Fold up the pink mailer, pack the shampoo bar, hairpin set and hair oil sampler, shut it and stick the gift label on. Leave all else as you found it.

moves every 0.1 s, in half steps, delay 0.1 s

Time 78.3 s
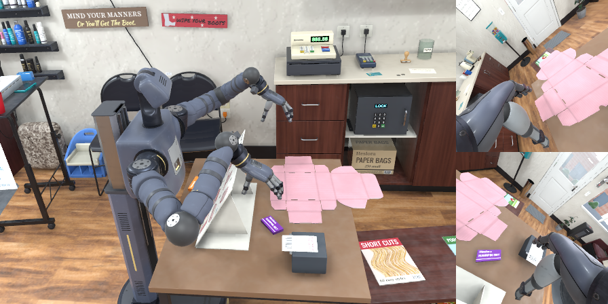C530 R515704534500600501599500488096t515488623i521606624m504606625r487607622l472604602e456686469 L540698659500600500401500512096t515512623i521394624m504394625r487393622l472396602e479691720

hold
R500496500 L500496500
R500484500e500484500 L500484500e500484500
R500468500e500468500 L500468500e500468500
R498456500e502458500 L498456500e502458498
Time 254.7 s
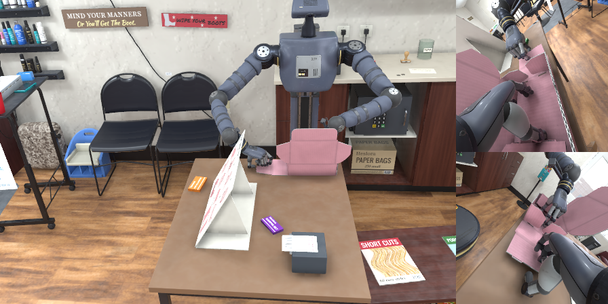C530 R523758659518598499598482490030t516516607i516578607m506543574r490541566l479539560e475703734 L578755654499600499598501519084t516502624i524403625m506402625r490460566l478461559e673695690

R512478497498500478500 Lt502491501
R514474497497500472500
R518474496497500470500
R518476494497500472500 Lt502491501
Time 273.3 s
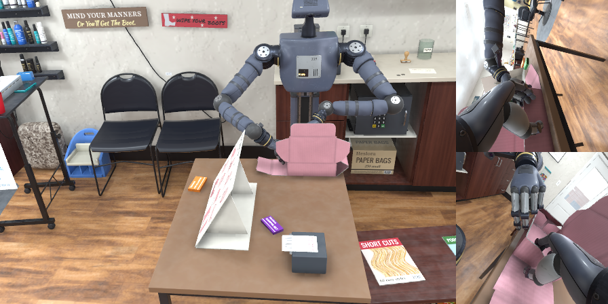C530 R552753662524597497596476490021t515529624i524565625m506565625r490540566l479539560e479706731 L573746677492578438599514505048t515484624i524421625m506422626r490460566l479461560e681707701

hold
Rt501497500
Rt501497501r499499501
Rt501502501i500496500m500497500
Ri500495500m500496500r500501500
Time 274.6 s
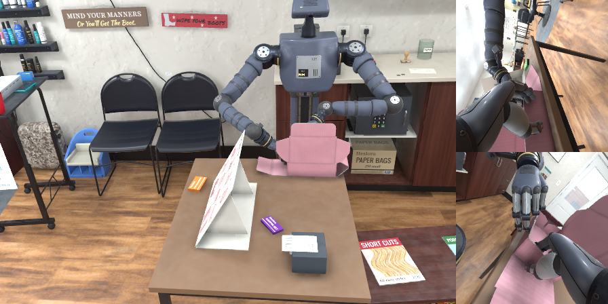C530 R552754662524597497596476490001t515538625i525555626m506554625r490540566l479539560e479706731 L572746677492578438599514505049t515484624i524421625m506421625r490460566l479461560e680707701

Rt502515494i497491496m499495497r500500498l500500499
Rt504529486i496483493m499489493r500500497l500500497 Lm500500499
Rt506537479i495479490m499484490
Rr500500497l501500497
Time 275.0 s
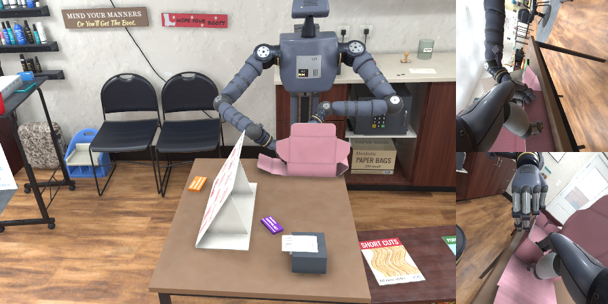C530 R552754662524597497596476490000t515541624i525554626m506552624r491540564l479539557e479706731 L572746677492578438599514505049t515484624i524421625m506421625r490460566l479461560e680707701

Rt505535481r499500497 Lm500501500
Rt505534481m500484490l501501498
Rr500500497l500500498
R498506498
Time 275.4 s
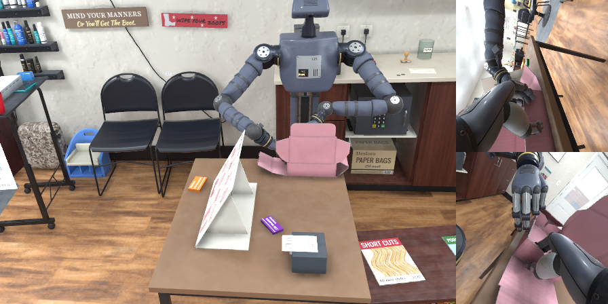C530 R552754662524597497596476490000t515541624i524554626m505553624r490540561l479540555e479706731 L573746676492578438599514505048t515484624i524421625m507421625r490460566l479461560e680707701

R500510500r500501497l500500498
hold
R498508500
Ri494480490r500501498l500501498
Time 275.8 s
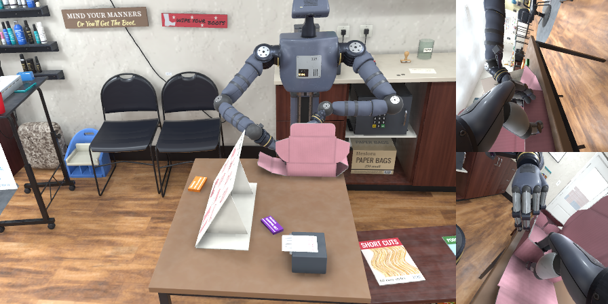C530 R552754662524597497596475490000t515541623i524553625m506553624r490541558l479540553e479707731 L573746676492578438599514505048t515484624i524421625m506422625r490460566l479461560e680707701

hold
L502496502
Rr499501499l500501499 L527472511e528474497
L556446517502502500500e559454502
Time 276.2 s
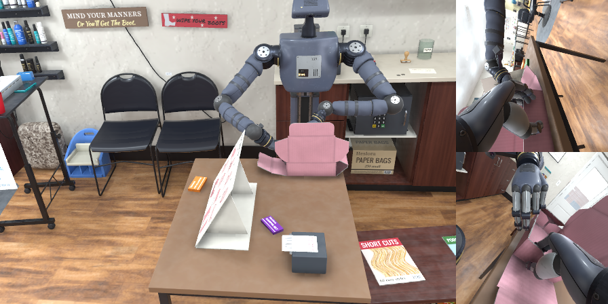C530 R552754661524597497596475490000t515541624i525553625m506553624r490542556l478541551e479707731 L575744677492578438599514505048t516484624i524421625m506422625r490460566l479461560e683705701

R498508500 L575442507508506503500e584434514
L581452488517510506500
L574466475525514510500
L562480472527516511500
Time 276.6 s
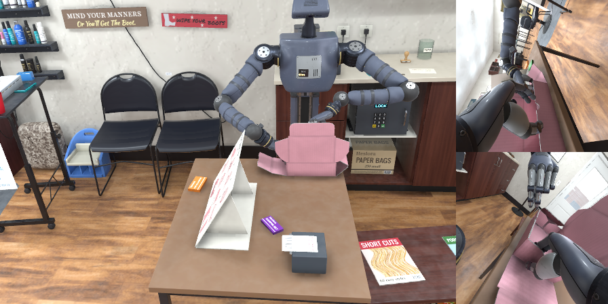C530 R552754661524597497596476490000t515541624i525553625m506553624r490542556l478542551e479707731 L591733677484584448598518499048t516484624i524421625m506422625r490460566l479461560e702688705

L546488473523514512500
L536492476521510510500
L530494481519510508500e512418495
L528496481517508506500e499418488
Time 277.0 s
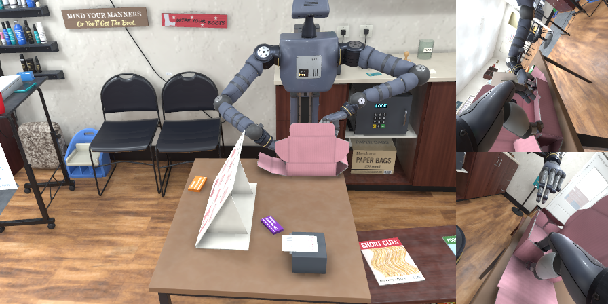C530 R552754661524597497596476490000t515541624i525553625m506553624r490542556l478542551e479707731 L600731673473589464596527493048t516484624i524421625m506422625r490460566l479461560e709671707

L525498484513506505500e499444494
L517496486510504503500e504476502
Ri493479490r500501500 L515496486508504503500e509510511
L515496490509506505500
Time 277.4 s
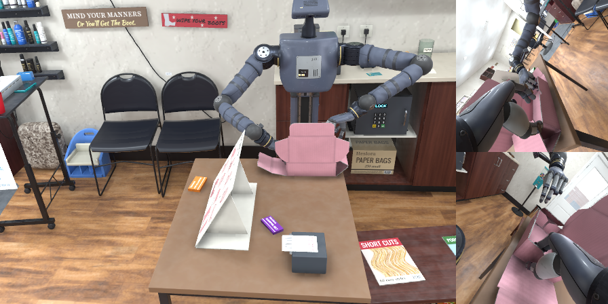C530 R552754661524597497596475490000t515541624i525553625m506553624r490543556l478542551e479707731 L604730670469591472595530492048t515484624i524421625m506422625r490460566l479461560e710664708

L517500492511506505500
L517498490510506503500
L528496481517508506500
L545496471525514512500
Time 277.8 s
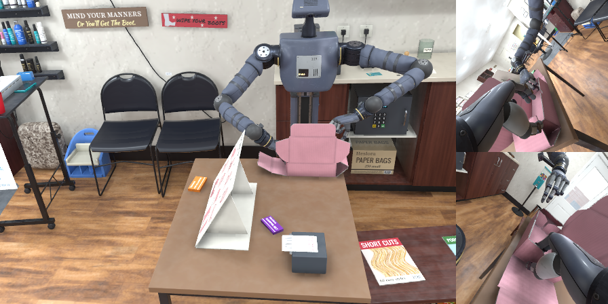C530 R552754662524597497596475490000t514541623i524553626m506553624r490543556l478542551e480706731 L609730667464592482593535491048t515484624i524421625m506422625r490460566l479461560e712671712

L553498465528516515500
L548500459526516520500
L536514452522514524500e472558485
L523532446515508529500e460580482
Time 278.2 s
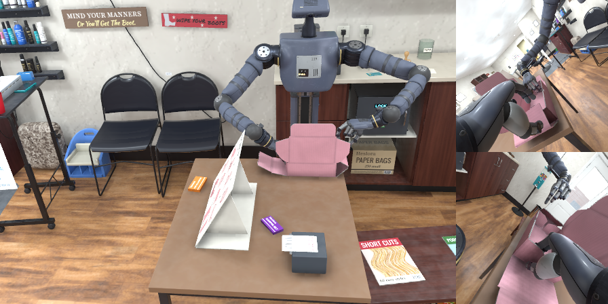C530 R552754662524597497596476490000t514541623i524553626m506553624r490543556l478542551e480707731 L619730659449586504585551488048t515484624i524421625m506422625r490460566l479461560e709681711

L511540449509504529500e454578484
L504536457506500523500e454564484
L500524476503500514500e469540491
L499510492
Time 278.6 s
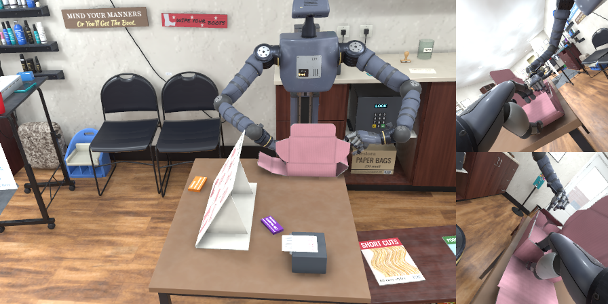C530 R552754662524597497596476490000t514541624i524553626m506553624r490543556l478542551e479707731 L620737651435575510574566490048t515484624i524421625m506422625r490460566l479461560e700695708

hold
Rt505533482i494478489 L500500498
hold
L488516497
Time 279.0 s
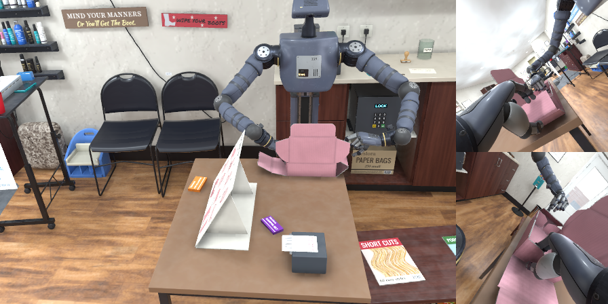C530 R552754662524597497596476490000t514541624i524553626m506553624r490543556l478542551e479707731 L620737651435575509574566489048t515484624i524421625m506422625r490460566l479461560e700695708

L474536499e476536500
L464530502500500502500e472546505
L460506504501498506500e477538506
L458494504501498506500e480530506
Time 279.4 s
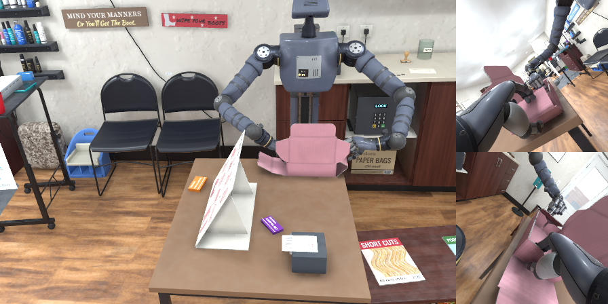C530 R552754662524597497596476490000t514541624i524553626m506553624r490543556l478542551e479707731 L613741651433574509573568490048t515484624i524421625m506422625r490460566l479461560e695703708

L456498504500500504500e478528502
L456500504500500498500e480520500
L458500506499500488500e489504495
L466498503498500476500t499500500
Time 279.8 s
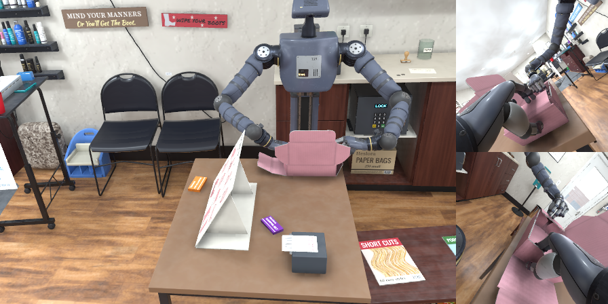C530 R552754662524597498596475490000t514541624i524553626m506553624r490543556l478542551e480707730 L604741652435575509575566490049t515485624i524421625m506422625r490460566l479461560e691707708

L470494503495500468500t499499501
L476502502494500464500
L482512502495500466500
L490512501498500478500t500496500
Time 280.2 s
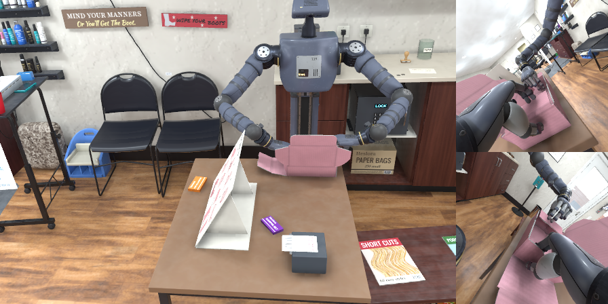C530 R552754662524597498596475490000t514541624i524553626m506553624r490543556l478542551e480707730 L600742653456590506589544488051t515487625i524421625m506422625r490460566l479461560e691700703

L496506500499500490500t500498500
Lt501493499i499503500m500503500r500500499l500500499
Lt501492499r500500497l500500497
Li500503500m500504500l501500497
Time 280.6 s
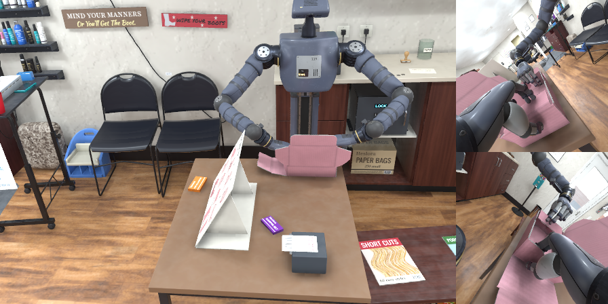C530 R552754662524597498596476490000t514541624i524553626m506553624r490543556l478542551e480707730 L600743653460592506591540488048t515486624i523423625m506422625r490460565l478461559e691699702

Li500502500r500500497
Lr500500497l501499498
Ll500500498
Lt501493499m500503499r500499498l500500498
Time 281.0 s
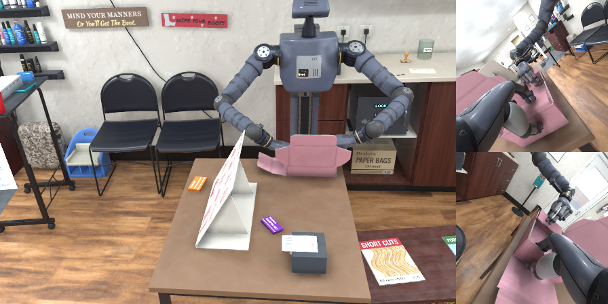C530 R552754662524597498596476490000t514541624i524553626m506553624r490543556l478542551e480707730 L600743653460592506591540487047t515485624i523424625m507423625r490460561l479460556e691699702

L500506498500500498500l500499499
L502512498499500494500r500499500l500499500
L502516498r500500501l500500501
L504520498t500495500r500500502
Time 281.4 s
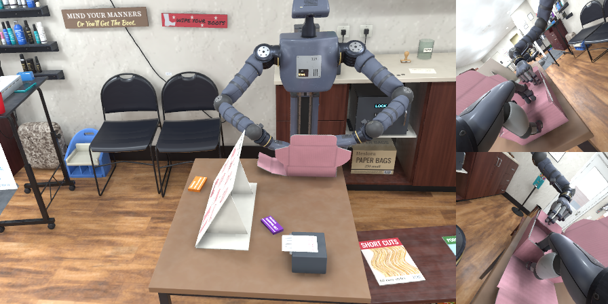C530 R552754662524597498596476490000t514541624i524553626m506553624r490543556l478542551e480707730 L600744653462593505592538487045t515483624i524424625m507423625r490459561l479460555e691699702

Rt504533483i494478488 L506524497t500496500i500502500m499504500l500500501
L506528497t500496500i500502500m499504500
L508534497
L508538497
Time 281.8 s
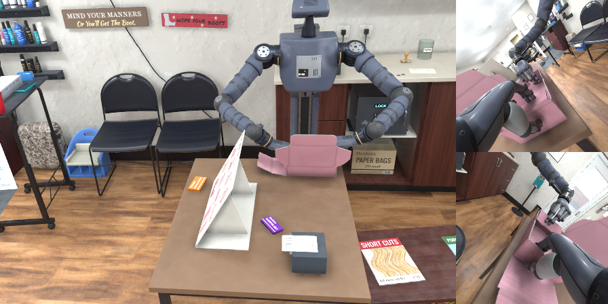C530 R552754662524597497596475490000t514541624i524553625m506553624r490543556l478542551e480707730 L601745652461592505591540487045t515481624i524422625m507420624r490459562l478460556e691700703

L506542497501500494500
L504546498501500492500
L500546500500500478500e493490489
L498548500498500464500e492474477
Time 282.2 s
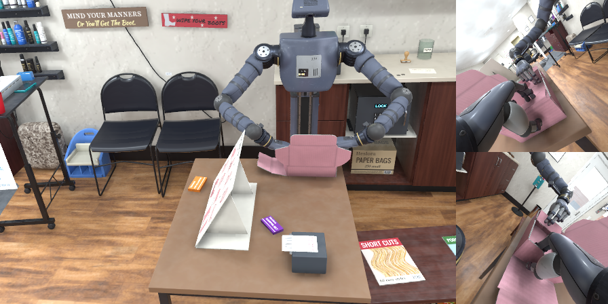C530 R552754662524597497596476490000t514541624i524553625m505553624r490543556l478542551e480707730 L601745652463593505592538487046t515480624i524419625m507418624r490459562l478460556e690699702

L500550500499500468500
hold
hold
L508552499501500486500
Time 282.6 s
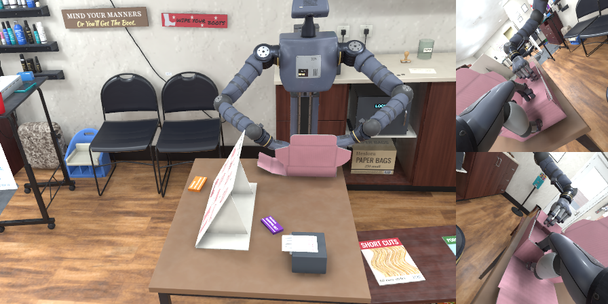C530 R552754662524597497596475490000t514541624i524553625m505553624r490543556l478542551e480707730 L600745652470595504594530486049t515481624i524418625m507417624r490459562l478460556e690696700

hold
L508546499
L510540499501500488500
L512536499
L514532499501500486500
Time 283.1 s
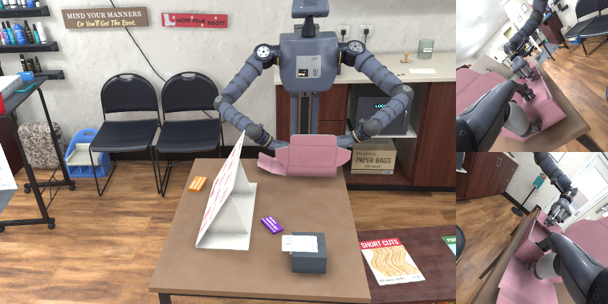C530 R552754662525597497596475490000t514541624i524553625m505553624r490543556l478542551e480707730 L601745652470595503594530486049t515481624i524418625m507416624r490459562l478460556e691696700

L516532498500500484500
L516532498500498484500
L516532498500498484500
L518532498501500486500
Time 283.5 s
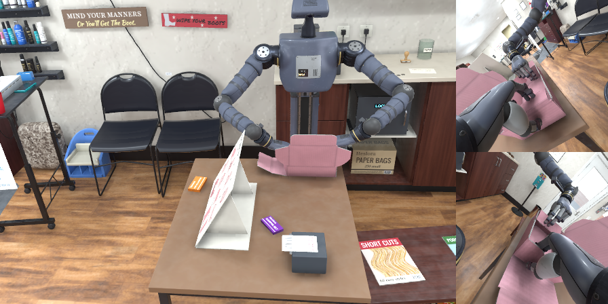C530 R552754662525597497596475490000t514541624i524553626m505553624r490543556l478542551e480707730 L601745652473596503595527486048t515479624i524417625m507415625r490459562l478460556e691695699

Ll501500501
L516534498501500488500
L516534498501500486500
L516536498
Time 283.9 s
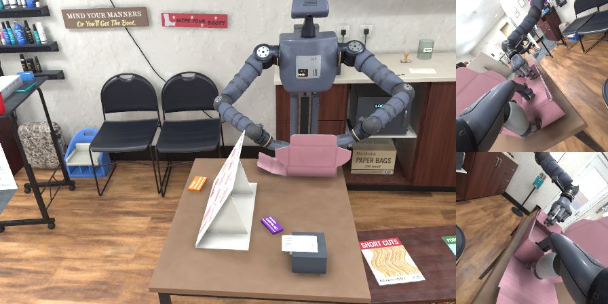C530 R552754662525597497596475490000t514541624i524553626m505553624r490543556l478542551e480707730 L602744652475597502596525486049t515478624i524416626m506414625r490459563l479460557e691694699

hold
L516538498503500488500
hold
hold
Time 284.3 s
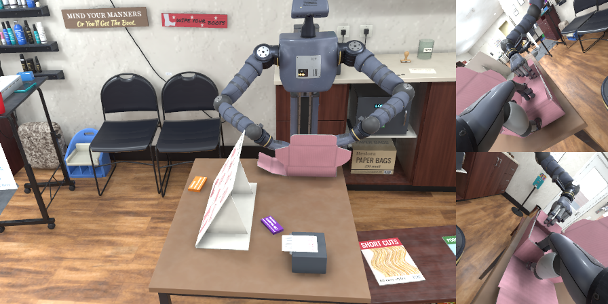C530 R552754662525597497596475490000t514541624i523553626m505553624r490543556l478542551e480707730 L602744652476597502596524486049t515478624i524416626m506413625r490459563l479460557e691694699

Rt505532483i494477488
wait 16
Ri494476487
hold
hold
L512528499r500500499l500500499
L502512500r500500498l500500498
L500508500
L502510500t500508501i500503500m500505500r500500502l500500502
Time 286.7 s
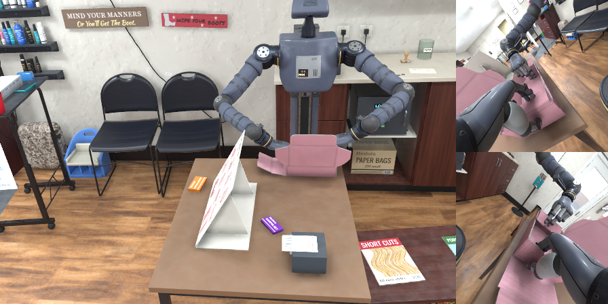C530 R552754662525597498596475490000t514541624i523553626m505553624r490543556l478542551e479707730 L601744652479598503597522486046t515480624i524420626m506417625r490459561l479460555e690693698

Lt500508501m500505500r499499504l500500502
Lt500507500i500502500
Rt505530484i495478488 Lt500502500m500506500r500500502l500500502
Rt502515494i498489495m500492496 Lm500507500
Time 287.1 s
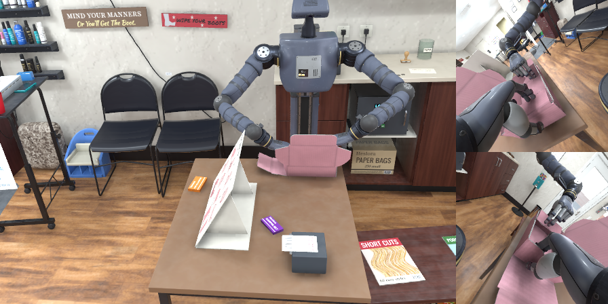C530 R552754662524597498596475490000t514541624i523553626m505553624r490543556l478542551e479707730 L601744652480598503597521486054t515487624i524419626m506417625r490458565l478460558e690693698

Rt500499500i499500500m500500501 Lt500499500r500501501
Rt500498500i499502500m500502500 Lt500499500i499503500m500508500l500501501
Rt500497500i500502500m499502499 Lm500509500
Rt500496501i500503500m500503499 Li499504500
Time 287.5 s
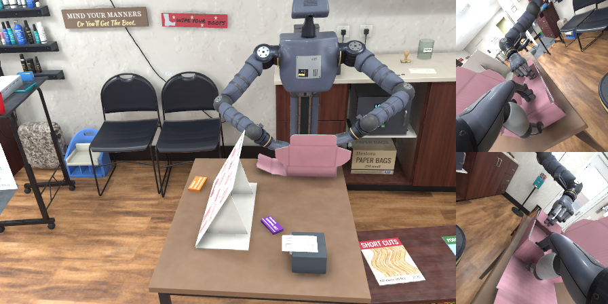C530 R552754662524597498596475490000t514541623i523556626m506556625r490543556l478542551e479707730 L601743652480598503597521486053t515486625i524420626m506418626r490459566l478461560e690693698

Rt500489501i500509500m500508500r500498502l500499502 Li500504499m500509499l501500500
Rt501480501i500514499m501515500r500498504l500499503 Lm500509499
Rt501477501i500511499m501512500r500498507l501497504 Lm500510499
Rt502476501m500506500l501499505 L508514499
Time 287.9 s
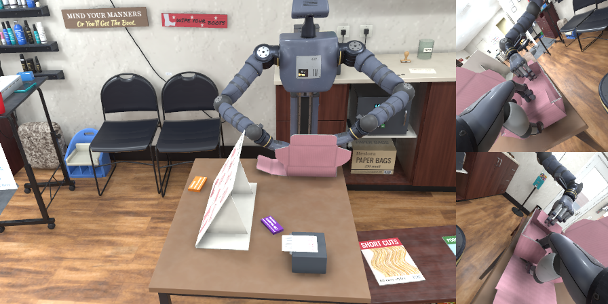C530 R552754662525597498596475490021t515533622i523568625m506569625r490541560l478540554e480707730 L601743652480598503597521486051t515486625i524422625m506418626r490459566l479461560e690693698

Rt501479501i500501500 Li500502500m500510499
R498506498t501481502m500499500r500500502l500500503 Lm500511499
R498500498r500500502 Lm500511498
R498470498r500500502l500500502e489480495 Li500501500m499512498
